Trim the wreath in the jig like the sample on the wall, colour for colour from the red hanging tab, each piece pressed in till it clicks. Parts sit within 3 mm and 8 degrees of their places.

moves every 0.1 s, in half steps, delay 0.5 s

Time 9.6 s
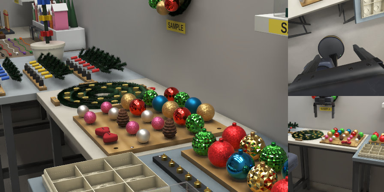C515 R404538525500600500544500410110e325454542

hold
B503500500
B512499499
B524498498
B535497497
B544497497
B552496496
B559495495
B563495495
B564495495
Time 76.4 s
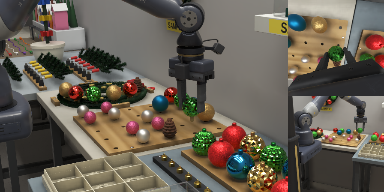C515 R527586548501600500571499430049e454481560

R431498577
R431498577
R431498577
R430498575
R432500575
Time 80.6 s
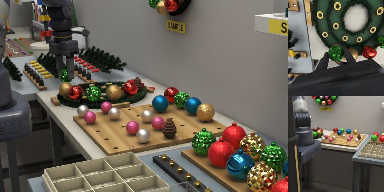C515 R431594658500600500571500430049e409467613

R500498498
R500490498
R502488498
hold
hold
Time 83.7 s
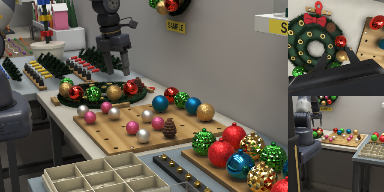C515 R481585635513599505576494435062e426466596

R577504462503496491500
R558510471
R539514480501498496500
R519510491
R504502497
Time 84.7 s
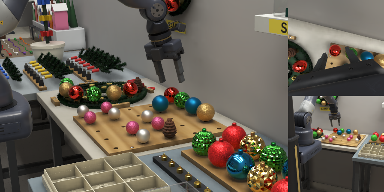C515 R521588616523597510579488439062e446476589

R496498499
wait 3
R500524500
R498548500
R498552498
R500538498
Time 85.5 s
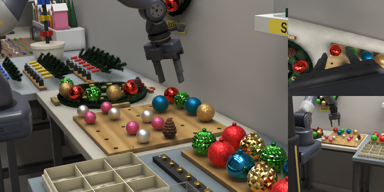C515 R520588616523597510578487439062e446476589

R500524498
R498514498
hold
hold
R500498500500500498484
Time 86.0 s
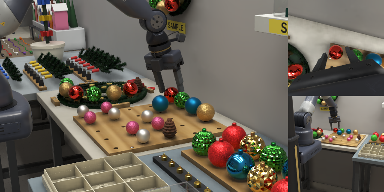C515 R520598616523597510578488439062e451480591

hold
hold
R498498498
R498494498
R498476498
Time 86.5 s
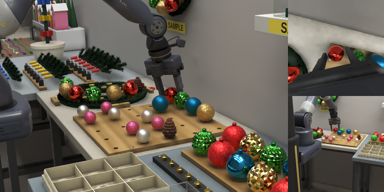C515 R520600616523597510578487439061e451481591

R496456501
R483436509
R467424521
R443432537
R425450550
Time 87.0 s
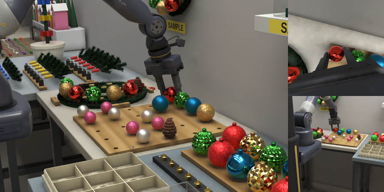C515 R520599616524597509578487439049e451481591

R414468557
R412482558
R410490560
R410494560
R408498560
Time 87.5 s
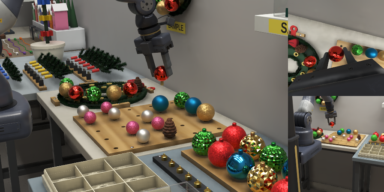C515 R508581624524597509578487439049e436469591

R410500560
R410500560
R410500560
R410500558
R410500560
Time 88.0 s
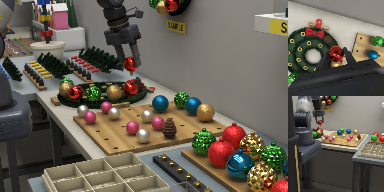C515 R486579639524597509578487439049e424465595

R410504560
R412510558
R417518555
R428524547
R448532532
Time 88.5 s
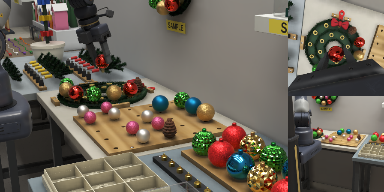C515 R461579657524597510578487439049e413463601

R472534518
R489522508
hold
hold
hold
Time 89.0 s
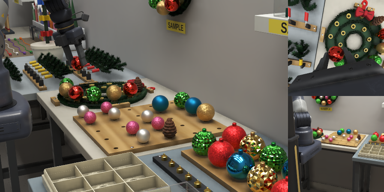C515 R439584672524597510578487439049e405465610

hold
hold
R504498497
hold
hold
hold
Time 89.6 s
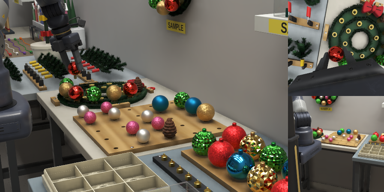C515 R437588673523597510579487439049e405467614

R500520498
R500542498
R499544496
R500534498
R502528498
R502526498
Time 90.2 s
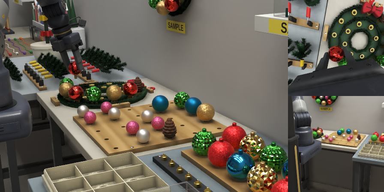C515 R437588673523597510579487439049e405467614

R500516498
R500506498
R500498498
R500490498
R500488498
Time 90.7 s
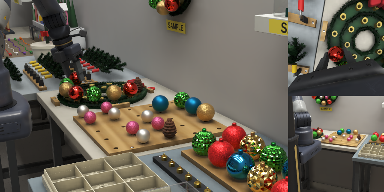C515 R437599673523597510579487439049e408472622

hold
hold
hold
R500500498
R500504498500500498508
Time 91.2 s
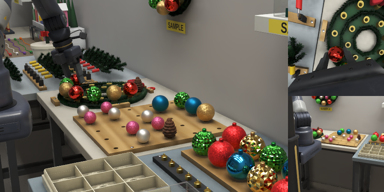C515 R437599673523597510579488439049e407472621

R500504498
hold
hold
R502496498
R500478498
R501454496
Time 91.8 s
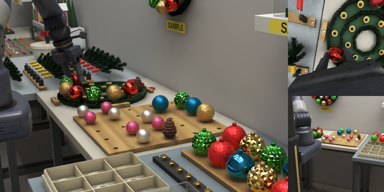C515 R437599673523597510579488439052e408472621

R505432491502506502500
R516422483502512502505
R540440460504514501500
R563468434504518501500
R575488422504520501500
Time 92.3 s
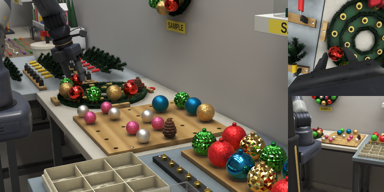C515 R437594673523597510579487439057e406470618

R577496422504520501500
R577498420504520501500
R577498420504520501500
R577498420504520501500
R577500422504520501500
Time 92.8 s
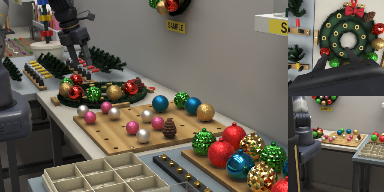C515 R450581660523597510569491428062e408462603

R577500422504520501500
R575500422504520501500
R575500422504520501500
R577498420504520501500
R577498422504520501500
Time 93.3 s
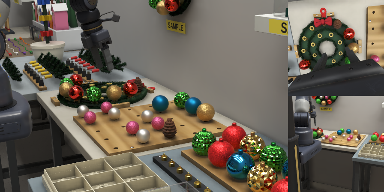C515 R471581639523597511554496416062e416461594

R575500422502520502500
R575500422502520502500
R575498422504520501500
R577498422504520499500
R575500422504520499500
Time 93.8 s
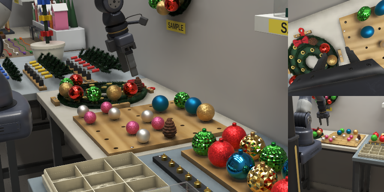C515 R493581617523597511537501407062e426463586

R575500422504520501500
R575500422504520501500
R575500422504520501500
R574500424504520501500
R572508428504520501500
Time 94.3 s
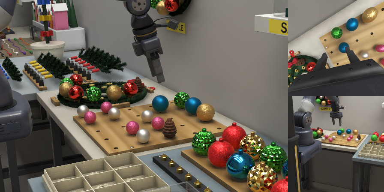C515 R514581595523597510518506402062e438468578

R561518436504520501500
R542528455502518500500
R522530474502512500500
R510520488502506500500
hold
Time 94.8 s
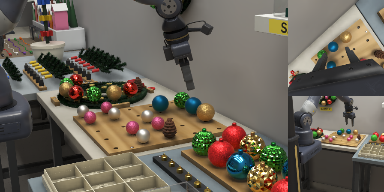C515 R535582574523597510499510401062e451478569

hold
hold
hold
hold
R496498501
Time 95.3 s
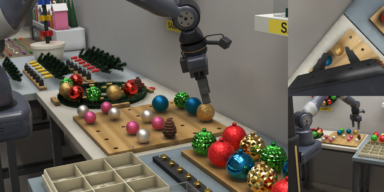C515 R541588567523597510489513401062e457484566

R496498503
hold
R498498500
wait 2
R498524500
R498548500
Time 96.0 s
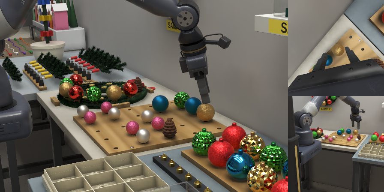C515 R541588568523597510489513401062e457484566

R498550500
R498538498
R498524498
R498514500
hold
hold
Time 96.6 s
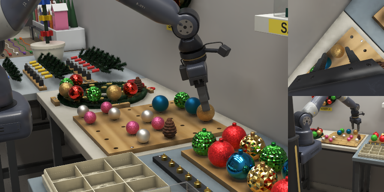C515 R541595568523597510490512401062e459486566

R498498498500502500484
hold
hold
hold
R498494500
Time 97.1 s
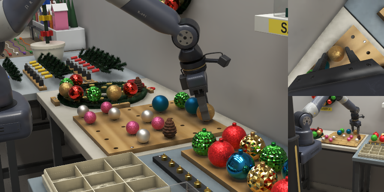C515 R541600568523597510490513401062e462489566

R498478500
R496456503
R488434514
R474424530
R457432551
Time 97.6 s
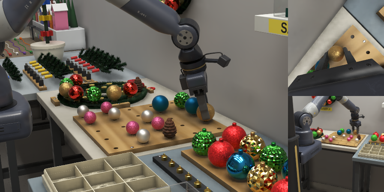C515 R541600568523597510489512401049e462489566

R443450567
R437466578
R434480583
R432490583
R432494583
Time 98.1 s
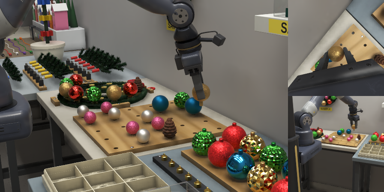C515 R537585572524597510489513401049e455481568

R432498585
R432500583
R432500583
R434498583
R434498583
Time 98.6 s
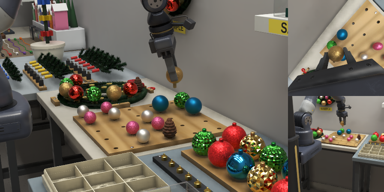C515 R520579595524597509489512401049e441470577

R432498583
R432500583
R434498583
R433498581
R432500583
